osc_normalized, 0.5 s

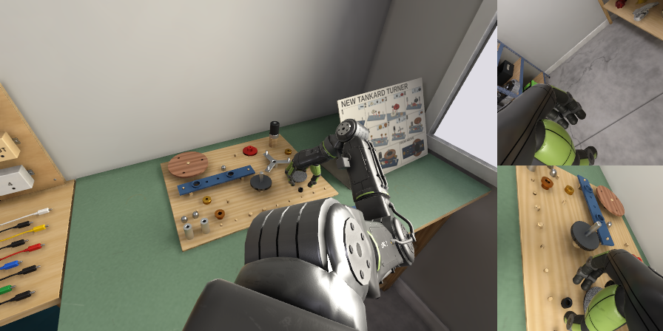R 81 -670 48, 0 -1 -100, 100 9 0, 38, tips 15 20 124, 24 74 125, 6 73 125, -10 40 66, -21 39 60. L 221 532 285, 1 1 -100, -71 -71 -1, 41, tips 15 -19 124, 21 -75 125, 4 -75 125, -13 -75 121, -28 -76 109. Base. Head -70 40. Camera 47 -80 594, 26 -72 -64, -94 -34 0

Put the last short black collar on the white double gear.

[-0.001, -0.006, -0.076, 0.000, 0.000, 0.000, 0.47, -0.001, 0.015, 0.000, 0.000, -0.022, 0.000, 0.000, -0.016, 0.000, 0.000, 0.000, 0.000, 0.000, 0.000, 0.000, 0.000, 0.000, 0.000, 0.000, 0.000, 0.000, 0.16, 0.000, 0.000, 0.000, 0.000, 0.000, 0.000, 0.000, 0.000, 0.000, 0.000, 0.000, 0.000, 0.000, 0.000, 0.000, 0.000, 0.000, 0.000, 0.000, 0.000]
